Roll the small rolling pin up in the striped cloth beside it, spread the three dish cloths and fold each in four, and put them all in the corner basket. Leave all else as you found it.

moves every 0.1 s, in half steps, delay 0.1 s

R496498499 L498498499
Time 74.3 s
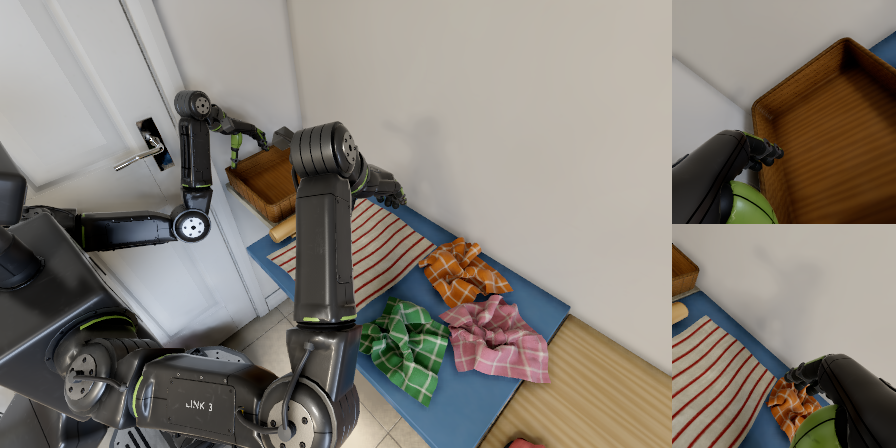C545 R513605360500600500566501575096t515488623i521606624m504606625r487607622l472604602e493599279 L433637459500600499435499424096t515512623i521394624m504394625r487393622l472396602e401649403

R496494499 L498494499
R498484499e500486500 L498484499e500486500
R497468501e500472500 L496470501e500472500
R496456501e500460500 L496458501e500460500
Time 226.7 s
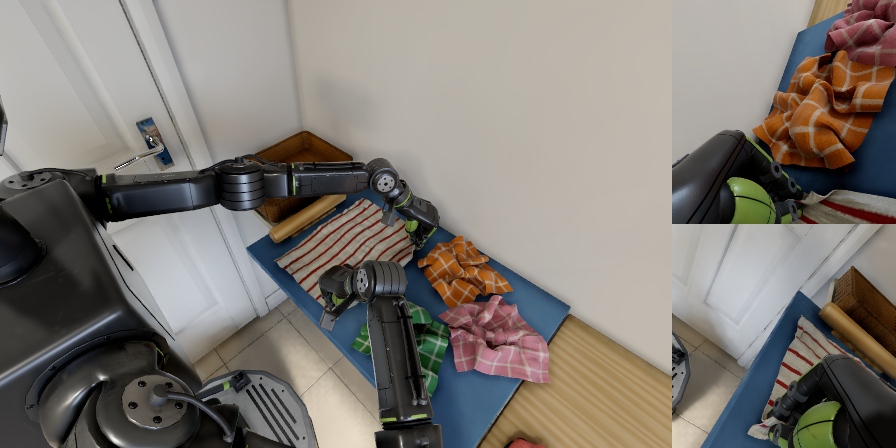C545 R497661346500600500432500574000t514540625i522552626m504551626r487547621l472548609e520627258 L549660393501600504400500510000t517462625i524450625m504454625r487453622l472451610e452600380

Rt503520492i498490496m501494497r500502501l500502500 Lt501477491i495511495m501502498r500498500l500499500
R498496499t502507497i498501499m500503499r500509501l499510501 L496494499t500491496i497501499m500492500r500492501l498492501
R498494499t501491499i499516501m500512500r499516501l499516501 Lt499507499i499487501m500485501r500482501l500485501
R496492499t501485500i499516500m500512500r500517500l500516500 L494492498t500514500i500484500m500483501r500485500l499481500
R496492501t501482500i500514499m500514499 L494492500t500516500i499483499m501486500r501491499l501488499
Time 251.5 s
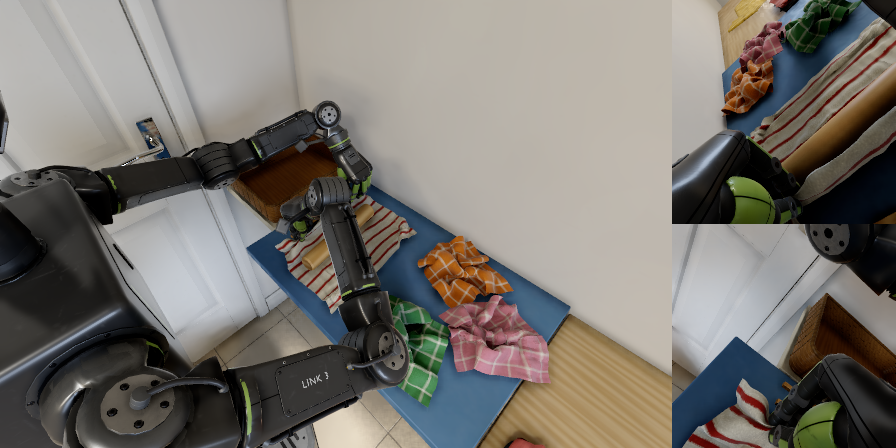C545 R475650388497600503430495572000t513538625i520550626m504550626r487547622l472549609e512626303 L508649425499600506430495571000t517460625i524447626m504451626r488453621l472452609e429610408

R517488478510500509500 L516488478512500502500
R517488480510500509500 L515488480513502500500
R515492480510500509500e509506465 L512492481513502500500
R514496481510500509500 L511498480512502502500
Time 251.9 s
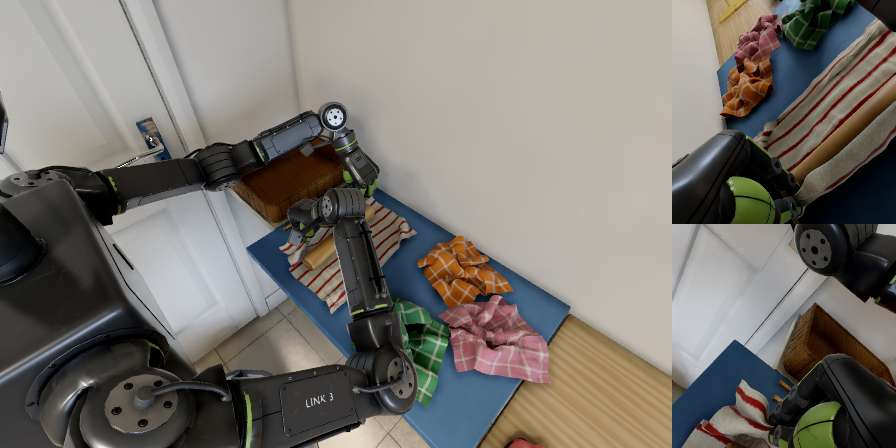C545 R479647384489599512431484571000t513538625i520550625m504550626r487547622l472549609e515628293 L512647421498599516431487571000t517460625i524447626m504451626r488453621l472452609e431610406

R514500481510500509500 L512502481512502502500
R514502481510500509500 L512504481512500502500
R514502481510500509500 L512502481512500502500
R514502483510500509500 L512502483512502502500
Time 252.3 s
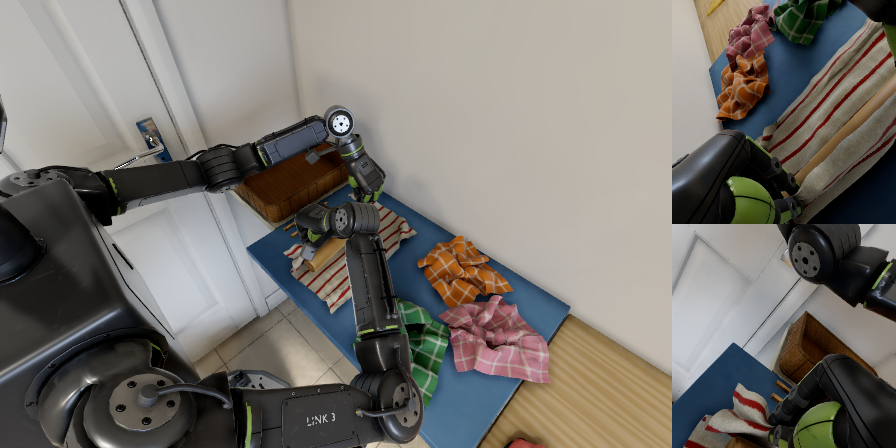C545 R482647380482597519433474569000t513538625i520550625m504550626r487547622l472549609e515631286 L515647417497597525431479570000t517460625i524447626m504451626r488453621l472452609e433610404

R514504483509500511500 L512502483512502502500e511492493
R514506481510500509500 L510504482512502502500
R514508481510500509500 L510508482512502502500
R514510481510500509500 L512508481513502500500
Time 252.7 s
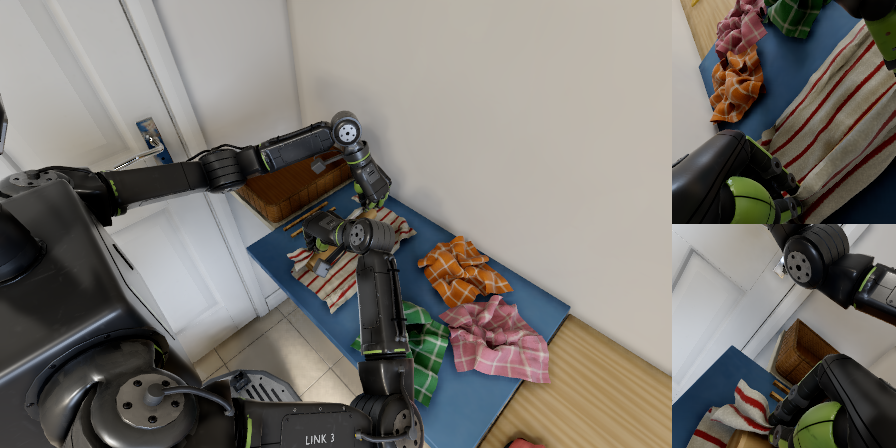C545 R485649377475593526435464567000t513538625i520550625m504550626r487547622l472549609e514635279 L518649414495594534433472569000t517460625i524447626m504451626r488453621l472452609e435609402

R514512481510500509500 L512510481512502502500
R514514481510500509500 L512512481512502502500
R514512481508500509500 L514512481510502501500
R514512481506500506500 L512510481508502501500
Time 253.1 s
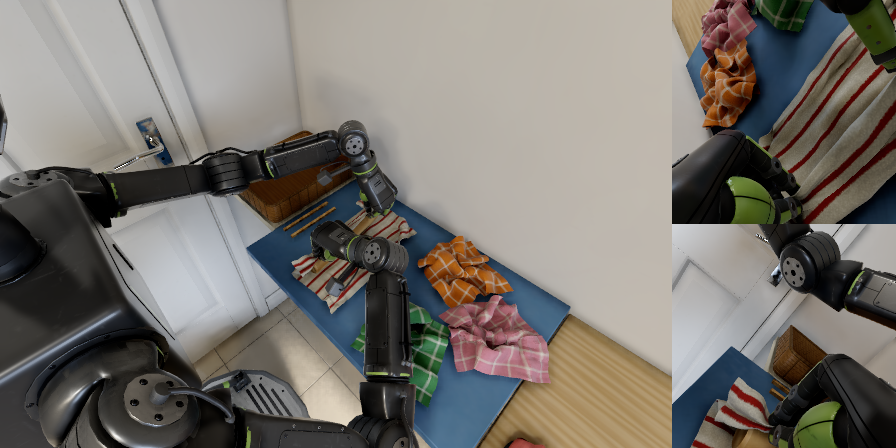C545 R488651374469590532437456564000t513538625i520550625m504550626r487547622l472549609e513637274 L521651411494591541434466567000t517460625i524447626m504451626r488453621l472452609e437610400

R512510483506500506500 L509508486506502500500
R508508488 L506506489504502499500
hold
R498500499500500500500
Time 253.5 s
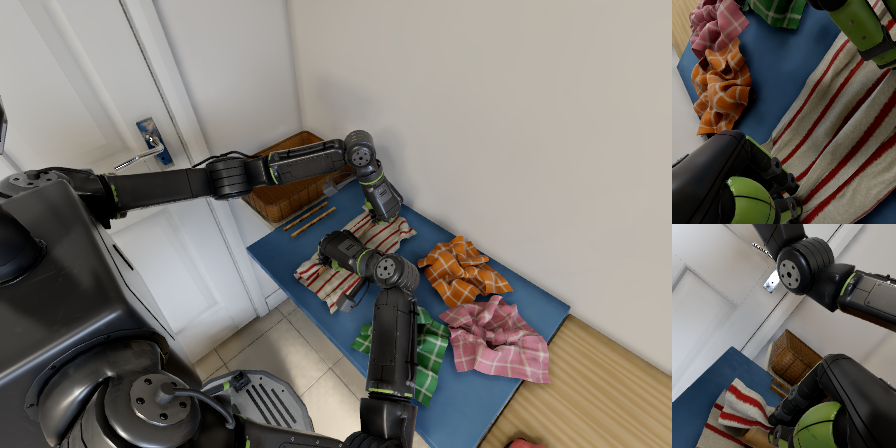C545 R491654370465587536440450562000t513538625i520550625m504550626r487547622l472549609e511639270 L523653407495589546435462566000t517460625i524447626m504451626r488453621l472452609e439610397

L497498501500500500500
hold
hold
hold
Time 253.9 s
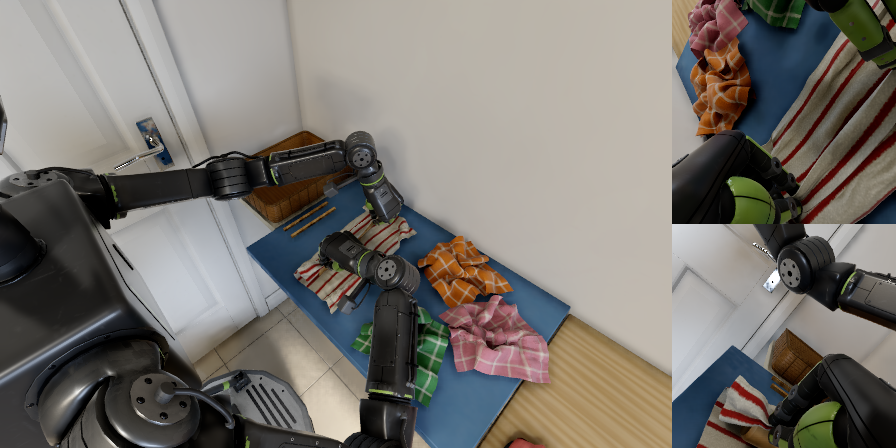C545 R491654370465587536440450562000t513538625i520550625m504550626r487547622l472549609e511639270 L524653408495589546435462566000t517460625i524447626m504451626r488453621l472452609e439610397

hold
L497498501
R496498501
L497498501
R496498501
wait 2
R499498497t504523491i500490496m500495497r500502500l500502501 L499498497t500478491i496512495m501504497r499498501l500498500
R502500494t503509496i501504500m500505498r500511501l498508501 L501500496t499493496i497502498m500494499r499491501l499490501e504490499
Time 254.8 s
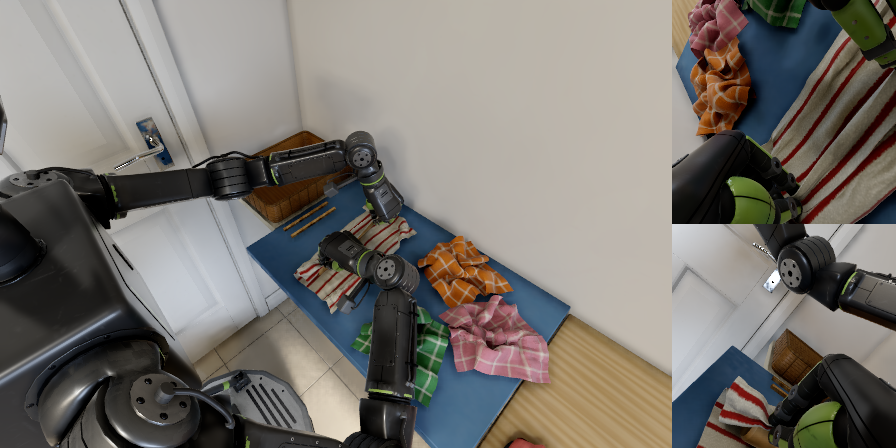C545 R491654371465587536440450562000t513538625i520550625m504550626r487547622l472549609e511639270 L524653408495589546435462566000t517460625i524447626m504451626r488453621l472452609e439610396

R502500492t502492499i501514501m500515500r499519500l499517501 L502500494t498510499i498488500m500482502r499479502l499484501e506486502
R502498494t502485500i500514500m500519501r500519499l500520500 L501496496t499516499i499484500m500486500r500485500l500481500e506488500
R502496494t501482500i500516499m500515500r501513499l501512499 L502496494t499518500i499484499m500486499r501492499e505490497
R504494495t500490500i500509499m500507499l501507499 L502496492500500500500t500510500i499492499m500493499r501494499l501492499e507488498
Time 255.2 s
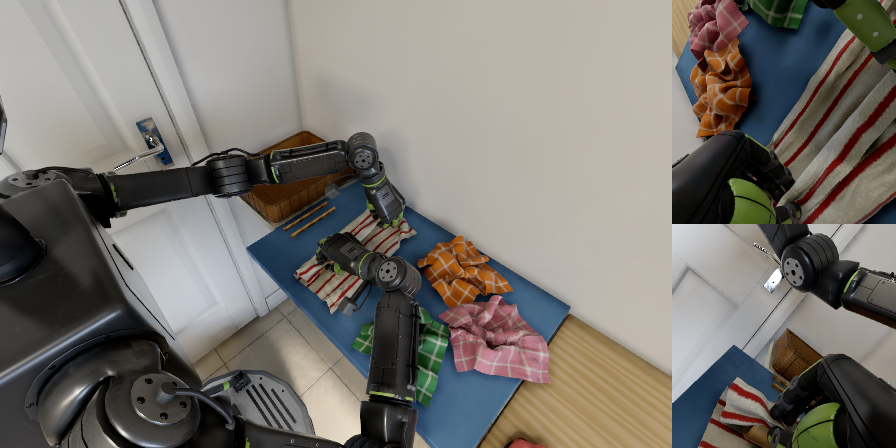C545 R491654369465587535440450562014t515533624i521561626m504563626r487563622l471564610e511639269 L524653407495589546435462566014t515466624i522438626m504437627r487436623l471436610e440608397

R504496495t500497500i500505500m500501499 L502496494i499498499e507488498
R504496495r500501500 L502496494e505490497
R504494495 L502494494i500501500e505490497
R502496494 L502494494t500499500e503490497
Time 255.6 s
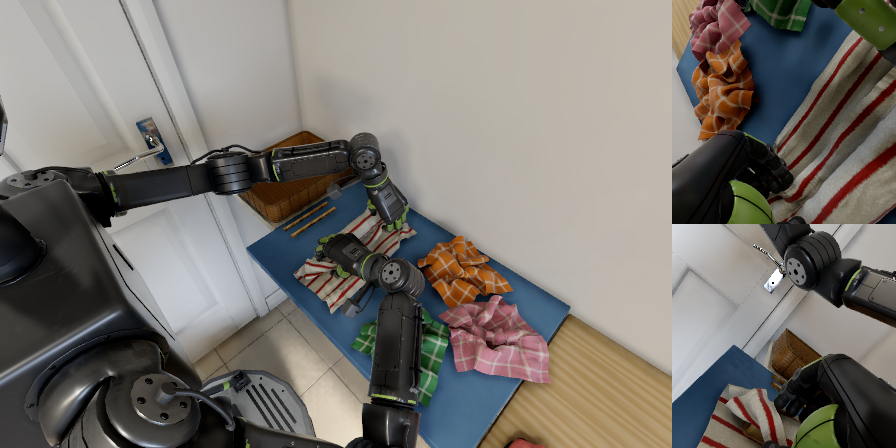C545 R493653368465587536440450562031t515524624i521570626m504570625r488570622l472571609e512639267 L526653405494589546435462566031t515476624i521430625m504431625r488430622l472429609e441605397

hold
hold
hold
hold
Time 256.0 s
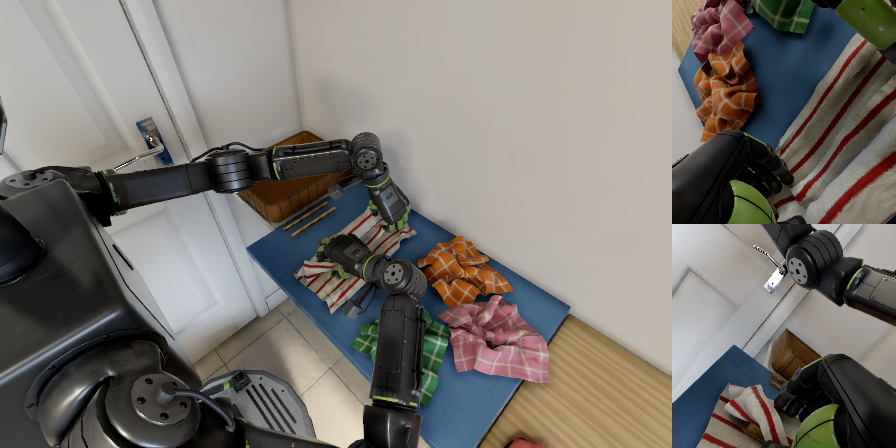C545 R493653367465587536440450562031t515524624i521570626m504569625r488570622l472571609e512639267 L526652405495589546435462566030t515476624i521431625m504430625r488430622l472429609e441604397

hold
hold
R498490499 L496486499496500499500
R501480498 L495472496491500495500
R502472494 L495456496488498492500
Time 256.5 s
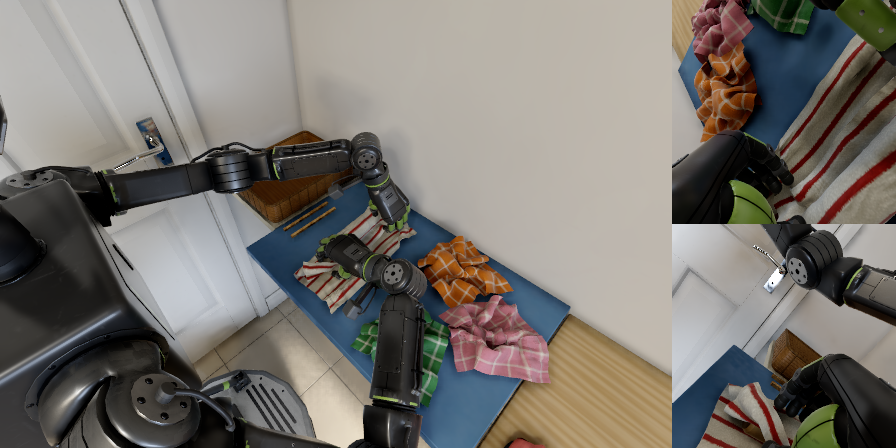C545 R493653367465587536440450562031t515524624i521570626m504569625r488570622l472571609e512639267 L526652405495589545435463566030t515475624i521431625m504430625r488430622l472429609e441604397

R502468494 L492450498487498489500
R502464494 L484450503485496489500
R504464493 L477456514484494491500
R512468495502500501500 L470460522482492490500
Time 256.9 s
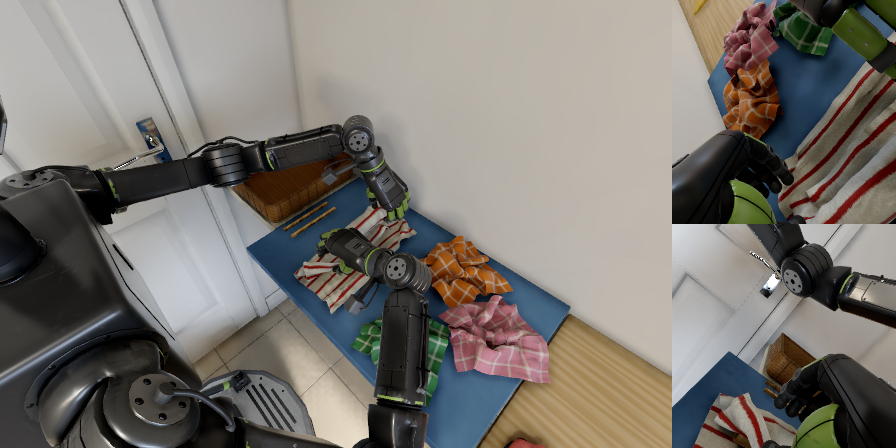C545 R494645366465587536440450562031t515524624i521570626m504569625r488570622l472571609e514636267 L525641404501594535431476568030t515475624i521431625m504430625r488430622l472429609e436604403

R518472497 L466462527482490490500
R520474498501498503500 L464464528484490491500
R521474498501500503500 L464464526483490493500
R520476498504500501500 L467468525485490493500
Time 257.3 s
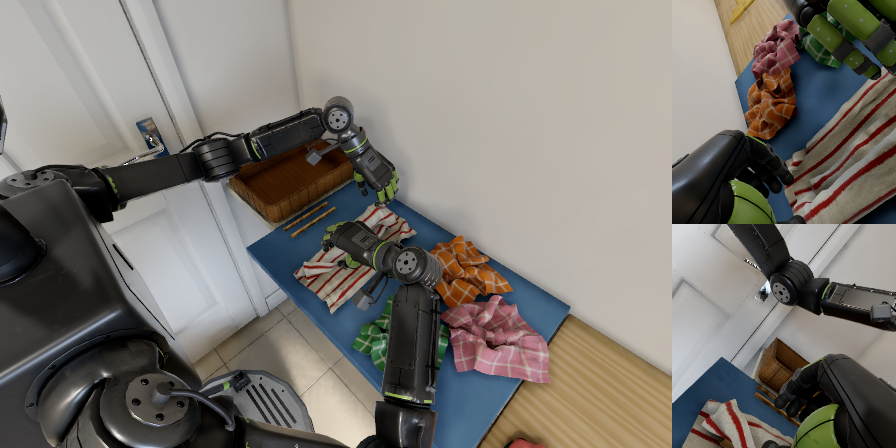C545 R499640366464586536440449562031t515524624i521570626m504569625r488570622l472571609e516633268 L518634410506597524425489566030t515475624i521431625m504430625r488430622l472429609e427606410

R518478497 L472470522487492494500
R513482498 L477476518489494494500
R511486499499500502500 L481482513491494495500
R505492497 L487490506
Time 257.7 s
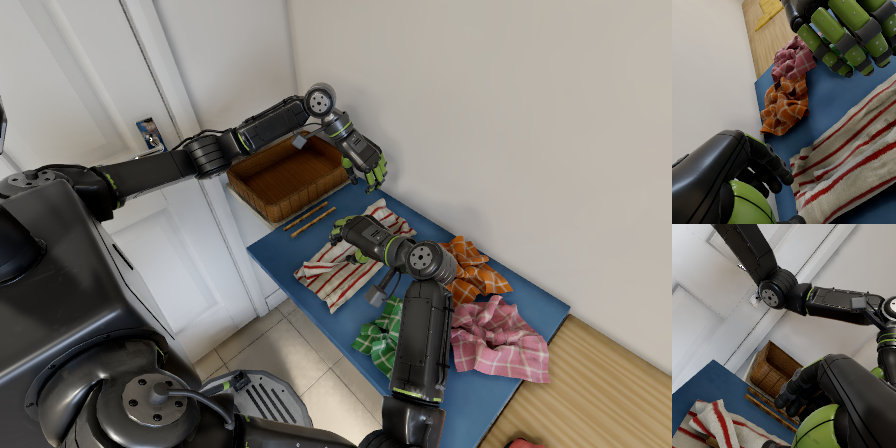C545 R502636365464585538440448561031t515524624i521570626m504569625r488570622l472571609e517632268 L513628414510598515421499562030t515475624i521431625m504430625r488430622l472429609e422607414

L496494501
R498498499
hold
hold
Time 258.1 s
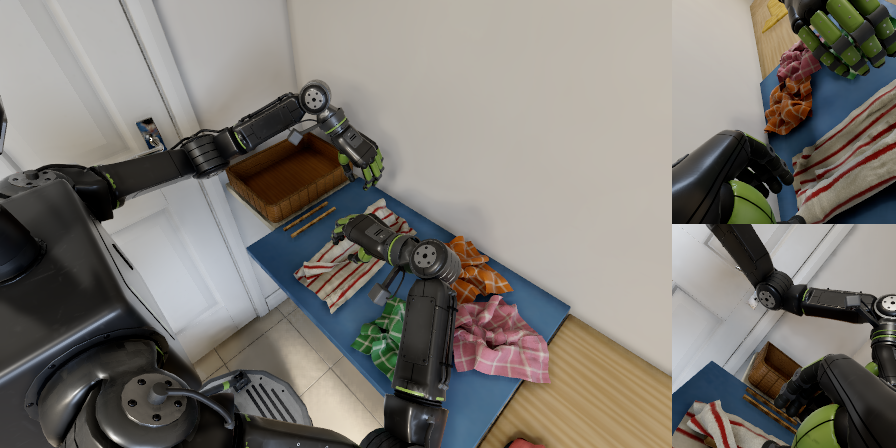C545 R503635365463585537441447561031t515524624i521570626m504569625r488570622l472571609e517632268 L512627414510599514421500561030t515475624i521431625m504430625r488430622l472429609e422607414

hold
R491498501497500495500t500488500i500512500m500512500r500512500l500513500
R487498502493500489500t500480500i500520500m500518501r500514501l500518500
R482498505488498486500m500517500r500514500l501515499
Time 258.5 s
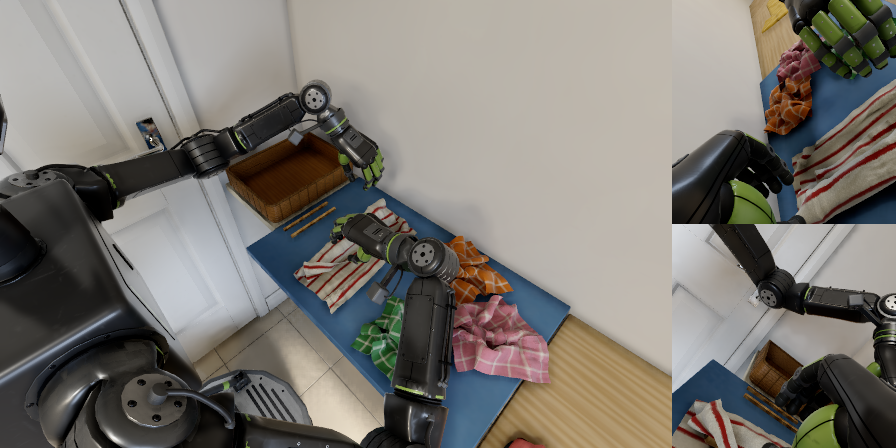C545 R502635366465586536440450562043t515518625i521576626m504576625r488576622l472579610e518631269 L512628414510599514421500561030t515475624i521431625m504430625r488430622l472429609e422607414

R477498507483498482500m500510500r500511500
R472498508481498481500t500497500r500507499l501503499e519470525
R472498508481498481500l500501500
R475498507481498481500
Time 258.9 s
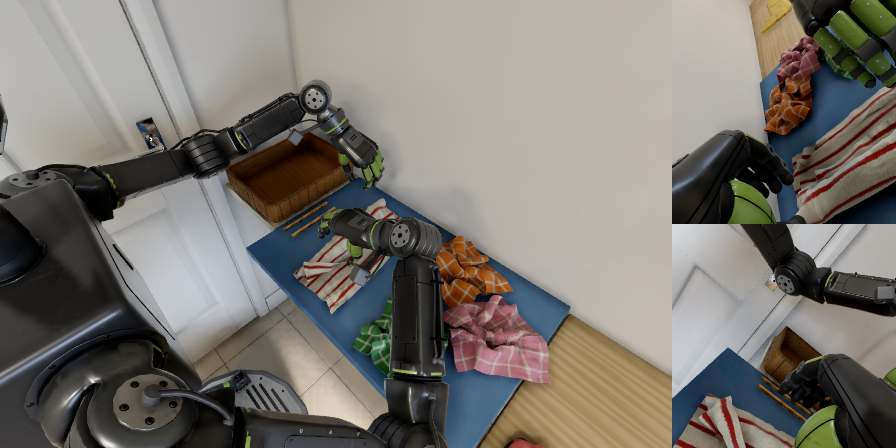C545 R498636367476594524433466566070t515504625i521589626m504589625r488589622l473590609e521627272 L512628414510599514421500561030t515475624i521431625m504430625r488430622l472429609e422607414

R475498507483498480500l500501500
R473498506483498480500
R473498506483498482500
R474500509481496481500
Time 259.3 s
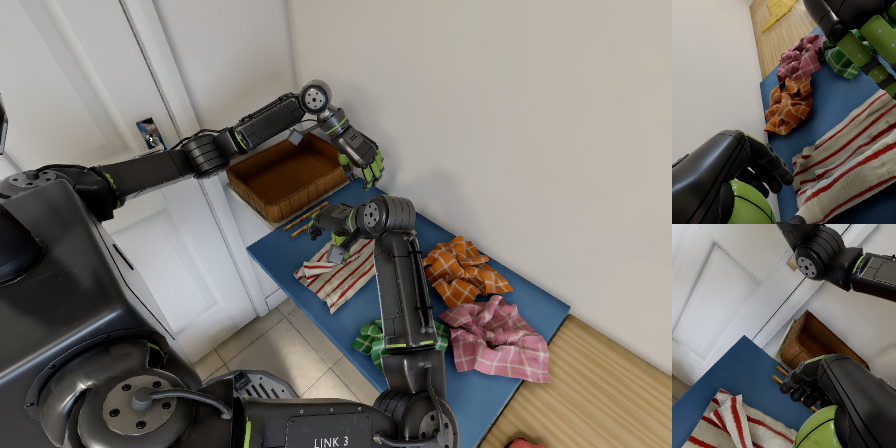C545 R494636368490599511429485568070t515504625i521589626m504589625r488590621l473592608e523621279 L512627414510599514421500561030t515475624i521431625m504430625r488430622l472429609e422607414

R474500509481496481500
R475500507483498480500
R473500506483498480500
R475500507481498481500
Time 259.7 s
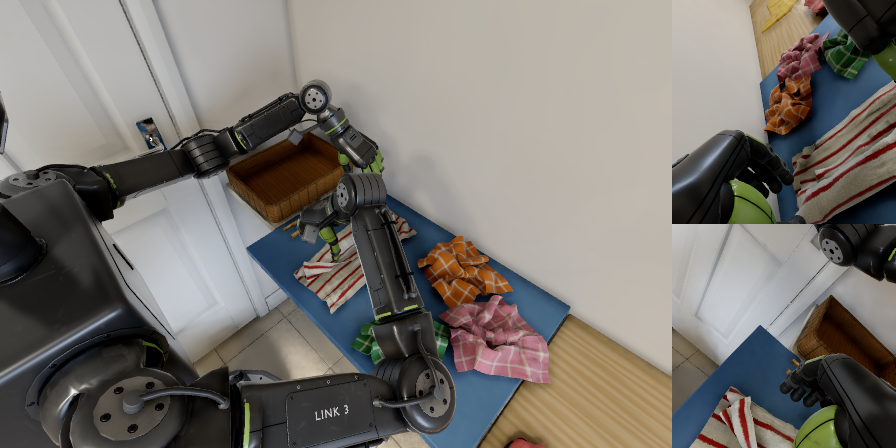C545 R489637369504600498427504568070t515504625i521589626m504589625r488590621l473592608e524616289 L512628415510599514421500561030t515475624i521431625m504430625r488430622l472429609e422607414

R477502507483498482500
R482518505487498488500
R487534502494500494500
R493544502
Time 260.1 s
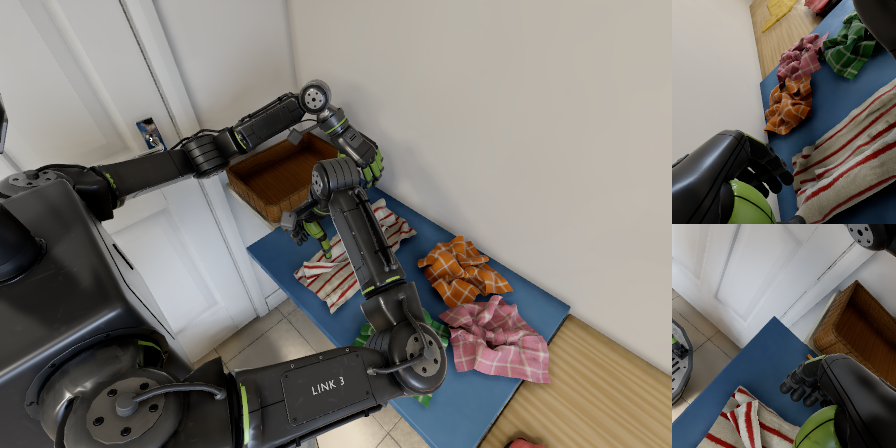C545 R485641370515598486427521565070t515504625i521589626m504589625r488590621l473592608e522613298 L512628415510599514421500561030t515475624i521431625m504430625r488430622l472429609e422607414

R496542501501500498500
R498536499
R498526499
R498514499
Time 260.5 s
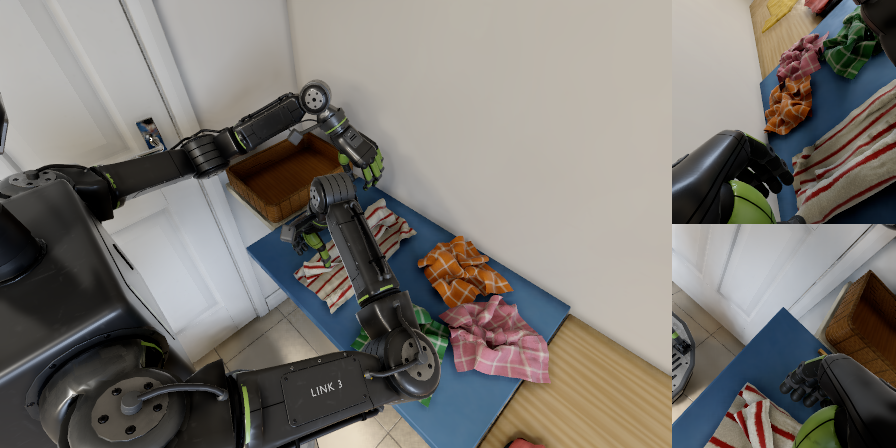C545 R485649371516598486427521565070t515504625i521589626m504589625r488590621l473592608e520617297 L512628414510599514421500561030t515475624i521431625m504430625r488430622l472429609e422607414

hold
hold
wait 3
R501496498
hold
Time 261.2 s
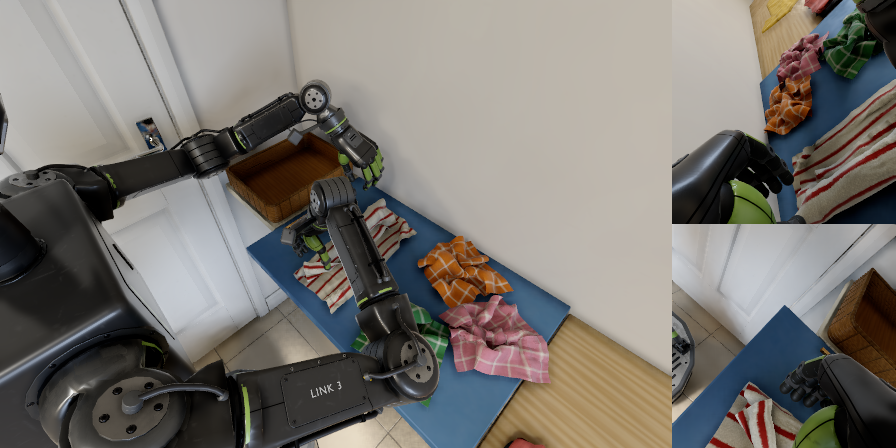C545 R485649371516598486427521565070t515504625i521589626m504589625r488590621l473592608e520617297 L512628415510599514421500561030t515475624i521431625m504430625r488430622l472429609e422607414

R501498498
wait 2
R502498494
R508498488
R512498483
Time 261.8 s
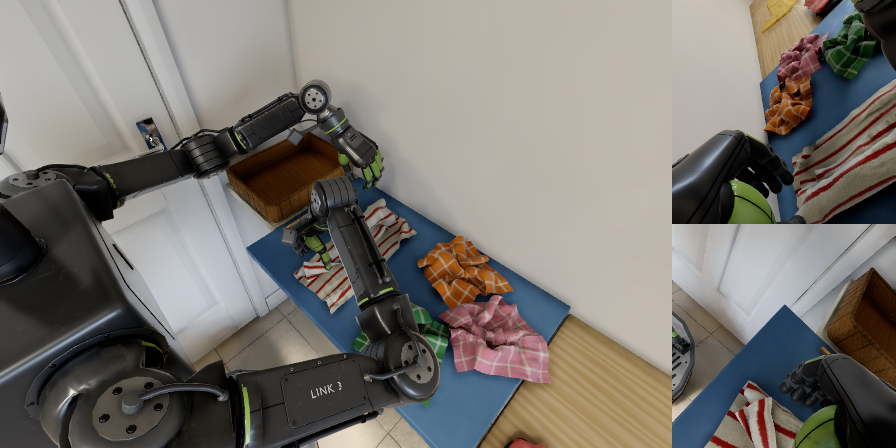C545 R485649370516598486427521565070t515504625i521589626m504589625r488590621l473592608e520617296 L512628415510599514421500561030t515475624i521431625m504430625r488430622l472429609e422607414

R515498480
R517498478
R517498478
R517500480
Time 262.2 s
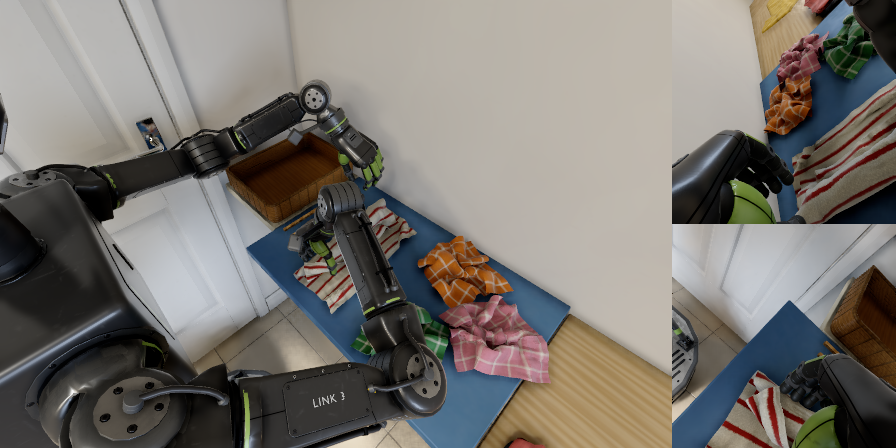C545 R489649366516598486427521565070t515504625i521589626m504589625r488590621l473592608e522617291 L512627414510599514421500561030t515475624i521431625m504430625r488430622l472429609e422607414

R517500480
R517502480
R515504480
R515506480
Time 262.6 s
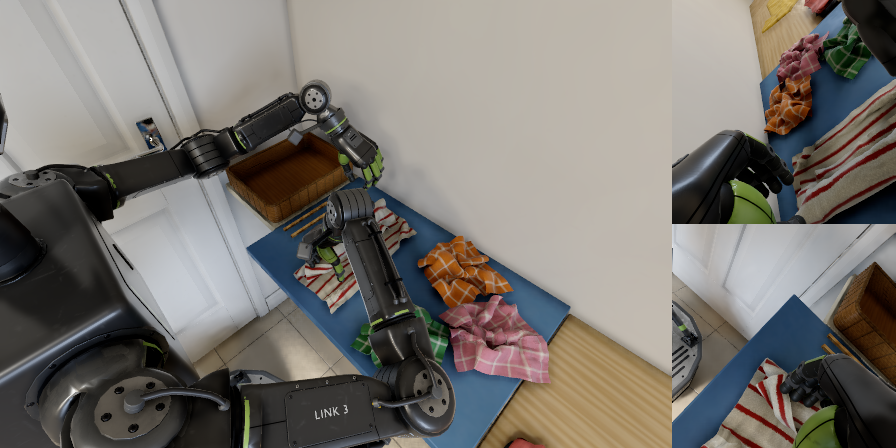C545 R493650362516598486427521565070t515504625i521589626m504589625r488590621l473592608e524618286 L512628414510599514421500561030t515475624i521431625m504430625r488430622l472429609e422607414

R515508480
R514512481
R513514485
R513514485
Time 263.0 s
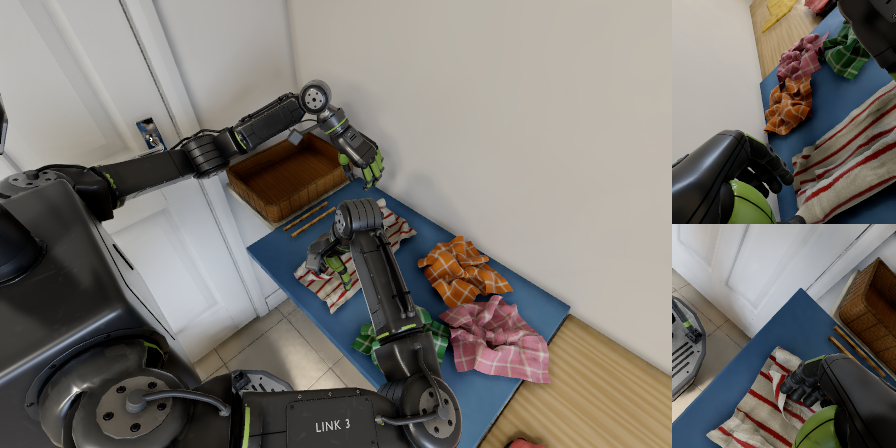C545 R496653358516598486427521565070t515504625i521589626m504589625r488590621l473592608e524619281 L512627414510599514421500561030t515475624i521431625m504430625r488430622l472429609e422607414

R514512483
R514508481
R514502481
R511490485
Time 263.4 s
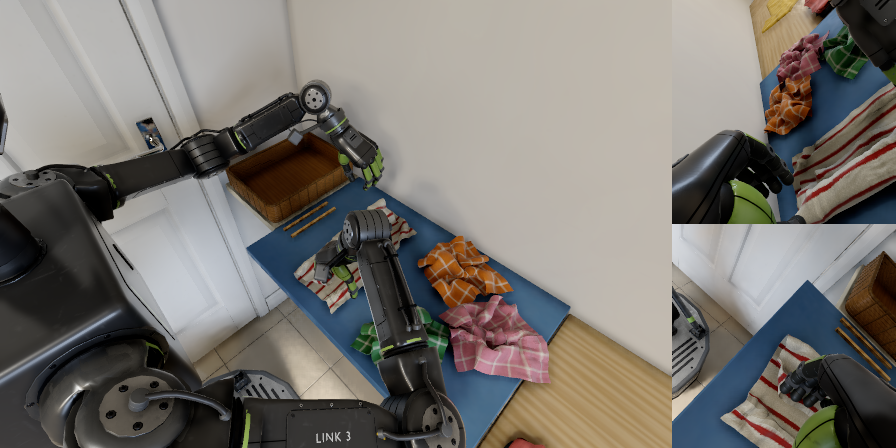C545 R499655355516598486427521565070t515504625i521589626m504589625r488590621l473592608e525619277 L512628414510599514421500561030t515475624i521431625m504430625r488430622l472429609e422607414

R508480488
R505476491
R504478493
R504482495
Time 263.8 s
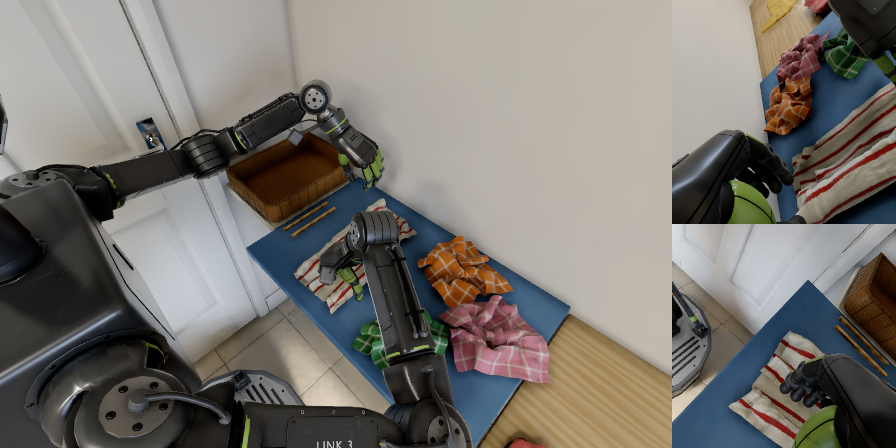C545 R502652352516598486427521565070t515504625i521589626m504589625r488590621l473592608e526617275 L512627414510599514421500561030t515475624i521431625m504430625r488430622l472429609e422607414

R502486494
hold
hold
R498498499
